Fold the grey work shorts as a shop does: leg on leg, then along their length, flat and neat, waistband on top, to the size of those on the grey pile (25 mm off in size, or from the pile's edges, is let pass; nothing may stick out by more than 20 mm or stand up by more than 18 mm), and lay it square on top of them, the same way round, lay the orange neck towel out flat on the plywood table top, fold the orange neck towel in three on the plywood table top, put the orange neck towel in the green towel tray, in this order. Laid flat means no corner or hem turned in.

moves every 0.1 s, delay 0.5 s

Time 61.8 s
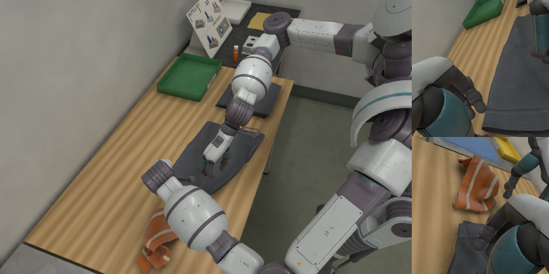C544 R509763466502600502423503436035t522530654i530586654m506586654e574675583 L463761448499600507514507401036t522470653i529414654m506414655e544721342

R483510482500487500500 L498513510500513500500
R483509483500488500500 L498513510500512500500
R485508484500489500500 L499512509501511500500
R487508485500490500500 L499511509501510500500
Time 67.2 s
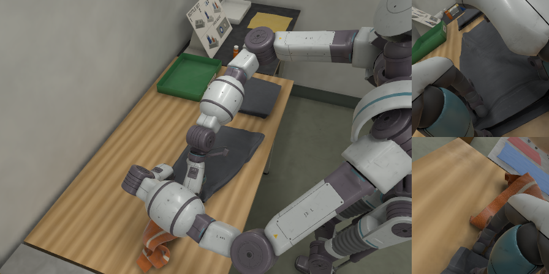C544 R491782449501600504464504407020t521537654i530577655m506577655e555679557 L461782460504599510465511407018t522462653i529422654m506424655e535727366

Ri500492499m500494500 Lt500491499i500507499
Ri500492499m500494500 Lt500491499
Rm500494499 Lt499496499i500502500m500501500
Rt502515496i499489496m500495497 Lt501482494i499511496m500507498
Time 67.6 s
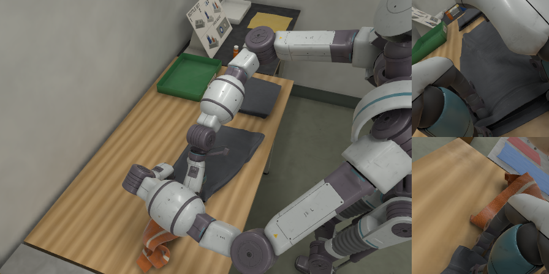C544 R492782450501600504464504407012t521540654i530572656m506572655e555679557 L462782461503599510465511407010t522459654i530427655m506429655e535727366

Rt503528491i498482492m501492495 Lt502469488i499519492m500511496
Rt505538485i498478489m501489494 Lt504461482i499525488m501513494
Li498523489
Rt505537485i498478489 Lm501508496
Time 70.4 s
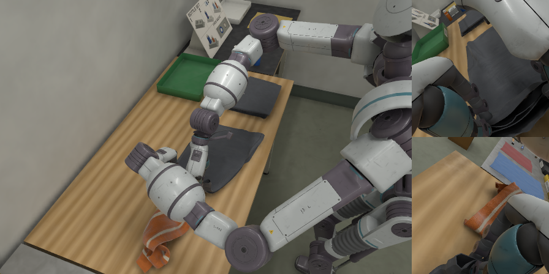C544 R494768456500600501464501407000t521543653i531561655m508562654e560671567 L464768468502600505464505407000t524451653i533434655m507437652e531723367

R505485511e506488511 L504485512
R506483514e507487513 L505484514499500500500
R507482515e510487516 L507482516499500500500
R507482517e512489517 L507481517
R507479519499500500500e513487518 L507478519499500501500
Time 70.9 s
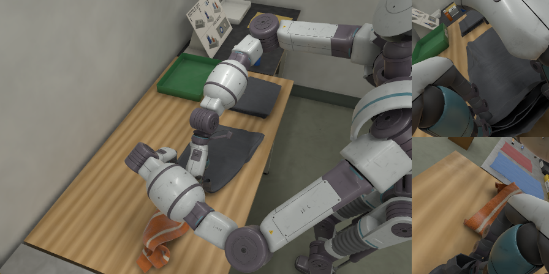C544 R495767457500600501464502407000t521543653i531561655m508562654e561669569 L465767468502600505464505407000t524451653i533434655m507437652e530722367

R508478520 L508479520
R510478522 L509479522498500500500
R509476523 L508476524
R510478524 L509476525499500501500
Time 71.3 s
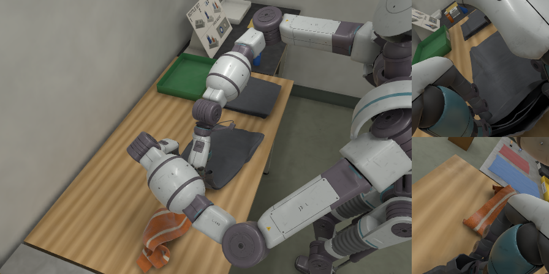C544 R497760463500600501464501407000t521543653i531561655m508562654e564664575 L467760474502600503464504407000t524451653i533434655m507437652e528720370

R510479525m499489494e520489520 L510479525499500501500
R510478526e521487521 L510478526
R510478526e522488520 L510479526
R511482526t505536485e522491519 L510481526
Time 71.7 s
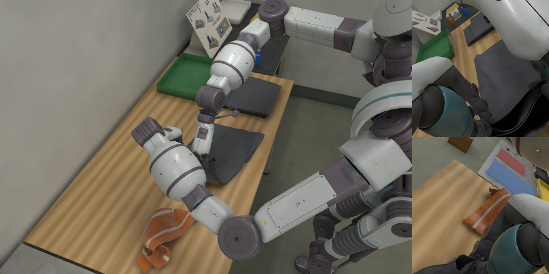C544 R500752470500600500464500407000t521543653i531561655m508562654e569660582 L470752481501600502464502407000t524451653i533434655m507437652e526719374

R510480526e523490518 L510480527500500500500
R510482526e522492517 L510482526
R510484525e523493517 L510484525
R510486524e521494515 L509485523
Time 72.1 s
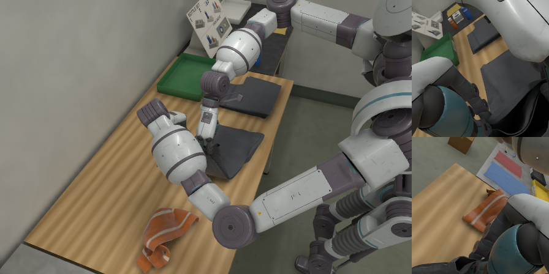C544 R504743481499600500464500407000t521543653i531561654m506561654e578655590 L473743492500600500464500407000t524451653i533434655m507437652e522716381

R508486523500500500500e521494514 L508485523
R508488521e519496512 L508488521
R508489520e517496510 L507489519
R507490517e516496509 L506490517
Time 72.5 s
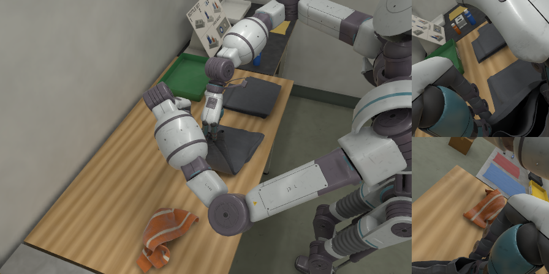C544 R508734493500600500464500407000t521544653i531561655m505561654e589651600 L478734504500600500464500407000t524451653i533434655m507437652e519714391

R506492514e513498507 L505493514
R503496508e507499504 L503496509
Re502499501
hold
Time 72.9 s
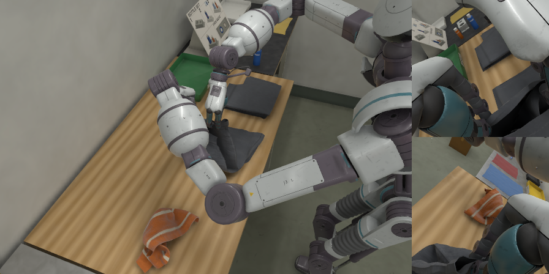C544 R511729501500600500464500407000t521544653i531561655m505561654e596649604 L481729512500600500464500407000t524451653i533434655m507437652e517712397

L499499499
hold
hold
hold
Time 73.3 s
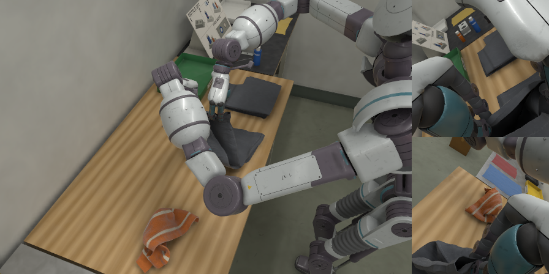C544 R514726507500600500464500407000t521544653i531561655m505561654e601649607 L484726518500600500464500407000t524451653i533434655m507437652e517711402

hold
hold
hold
hold
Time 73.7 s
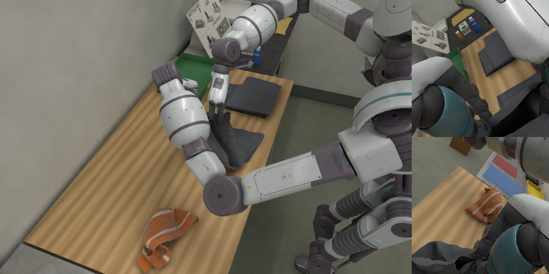C544 R514726506500600500464500407000t521544653i531561655m505561654e601648607 L483726518500600500464500407000t524451653i533434655m507437652e517711402

hold
hold
hold
hold
R501500501 L500500501
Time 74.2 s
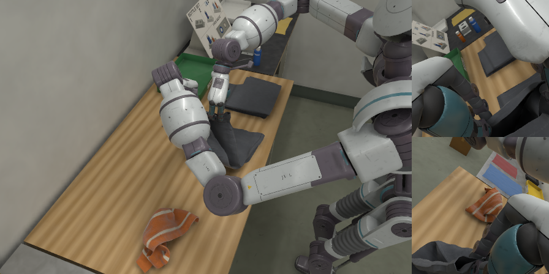C544 R514726506500600500464500407000t521544653i531561655m505561654e601648607 L483726518500600500464500407000t524451653i533434655m507437652e517711402

R503502505 L502502505
R504504510 L504504510
R506506514 L505506514
R507507517 L506506517
R507509518 L507508518
R508510519e515504507 L507509518
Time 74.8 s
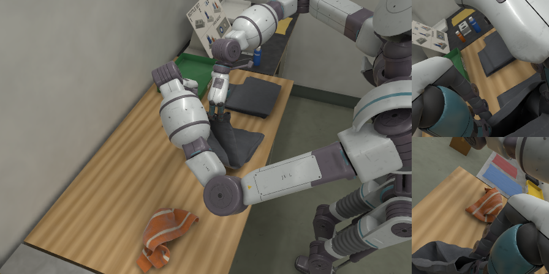C544 R514726507500600500464500407000t521544653i531561655m505561654e601648607 L483726518500600500464500407000t524451653i533434655m507437652e517711402

R508510519e515503507 L507510520
R508511521e516504507 L508511521
R509513522e517506507 L508513522
R509514523e518507507 L509514523
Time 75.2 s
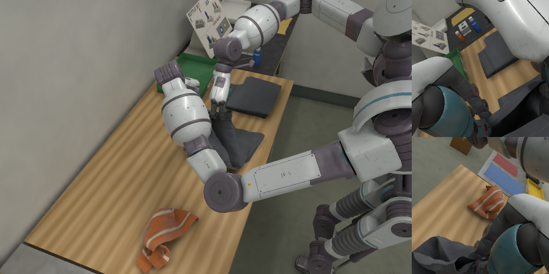C544 R516729512500600500464500407000t521544653i531561655m505561654e607651610 L486729524500600500464500407000t524451653i533434655m507437652e517712407

R510515523e517507506 L509515523
R509516523 L509516523
R509516522 L508516522
R509517522 L508517522
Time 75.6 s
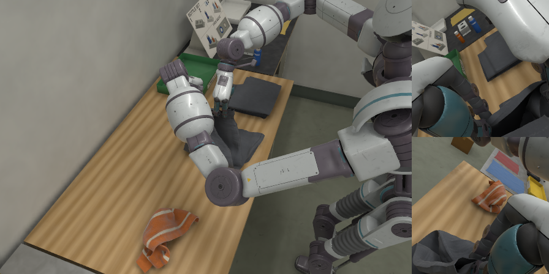C544 R519733519500600500464500407000t521544653i531561655m505561654e612652612 L488732531500600500464500407000t524451653i533434655m507437652e518713412

R509518522 L508518521
R509518521 L508519521
R509519520e512505503 L507518521
R508519519e511504502 L507518520
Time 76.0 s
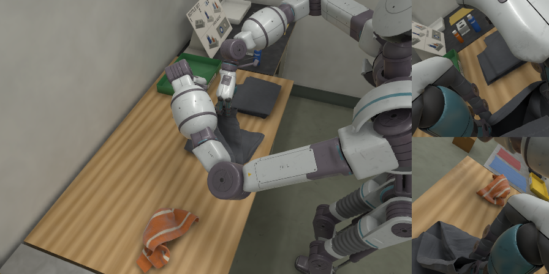C544 R523740530500600500464500407000t521544653i531561655m505561654e621656615 L492739541500600500464500407000t524451653i533434655m507437652e521716421

R508519518e510505502 L506518518
R508519517 L506518517
R507519515 L506519515
R506517515 L505517515
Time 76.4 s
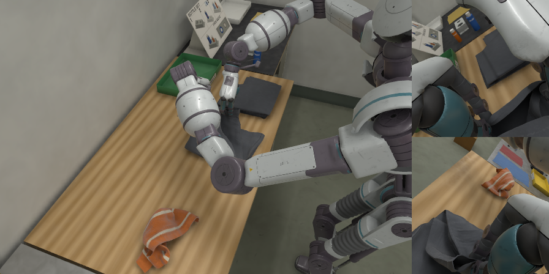C544 R526746538500600500464500407000t521544653i531561655m505561654e625659616 L495746549500600500464500407000t524451653i533434655m507437651e523717426

R505516513 L504515513
R506516511 L504515511
R505514509 L503513510
R504511508 L503511509
